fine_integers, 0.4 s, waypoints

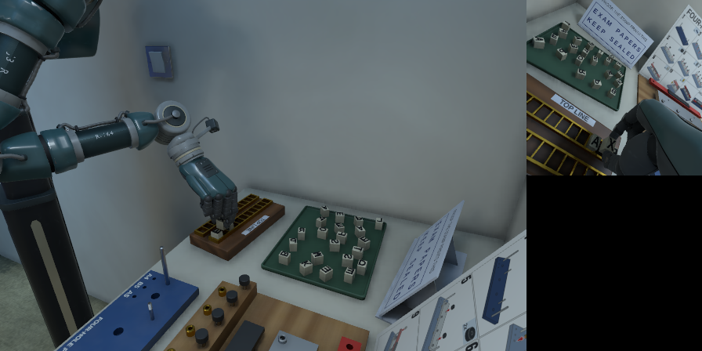R 221 -299 65, 0 1 -100, 34 -94 -1, 6, tips 15 32 124, 16 62 125, 6 44 63, -10 42 56, -22 41 51. Base. Camera -39 -849 439, 51 76 -41, 82 -57 -2
22119,-29917,6533,-30874,-5470,-11,595,1511,3209,12362,1568,6204,12493,631,4402,6320,-964,4201,5623,-2163,4088,5108,0,0,0

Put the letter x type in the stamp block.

22119,-29996,5314,-30894,-5345,-19,0,1711,4309,12062,1724,5131,12147,628,4454,6266,-1064,4301,5523,-2145,4140,5103,0,8,-2
